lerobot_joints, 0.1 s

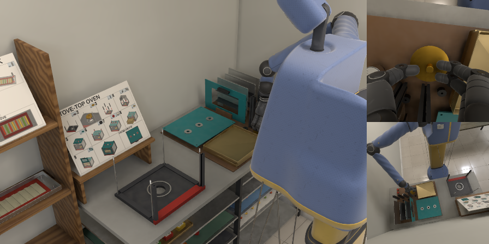R joints 82 68 -121 99 -52 -9 27, 593 -573 32, 0 0 -100, -3 100 0, 34, tips 0 -30 159, 15 27 160, -15 27 160. Torso joints 903. Base. Camera -581 1253 1440, 59 -60 -54, -72 -69 -2
{"j1.pos": 82.1, "j2.pos": 68.3, "j3.pos": -120.9, "j4.pos": 99.4, "j5.pos": -52.5, "j6.pos": -9.3, "j7.pos": 27.1, "grip.pos": 23, "thumb_x.pos": 0.0, "thumb_y.pos": -29.5, "thumb_z.pos": 159.0, "index_x.pos": 15.2, "index_y.pos": 27.3, "index_z.pos": 159.8, "middle_x.pos": -15.2, "middle_y.pos": 27.3, "middle_z.pos": 159.8, "t1.pos": 903.0, "forward.pos": 0.0, "left.pos": 0.0, "turn_left.pos": 0.0}

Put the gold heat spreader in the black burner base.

{"j1.pos": 80.8, "j2.pos": 67.8, "j3.pos": -120.9, "j4.pos": 98.7, "j5.pos": -51.1, "j6.pos": -9.5, "j7.pos": 26.7, "grip.pos": 23, "thumb_x.pos": 0.0, "thumb_y.pos": -29.4, "thumb_z.pos": 158.9, "index_x.pos": 15.2, "index_y.pos": 27.0, "index_z.pos": 159.9, "middle_x.pos": -15.2, "middle_y.pos": 27.0, "middle_z.pos": 159.9, "t1.pos": 903.1, "forward.pos": -0.1, "left.pos": 0.0, "turn_left.pos": 0.0}
